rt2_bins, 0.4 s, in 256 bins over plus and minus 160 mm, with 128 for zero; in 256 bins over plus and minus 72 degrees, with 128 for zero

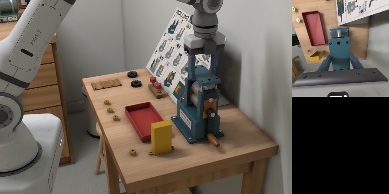R 615 193 1066, -1 -1 -100, 96 27 -1, 60. Base. Camera 396 -794 1551, 4 87 -49, 100 -6 -3

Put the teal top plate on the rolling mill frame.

0 128 128 121 128 128 128 139 128 128 128
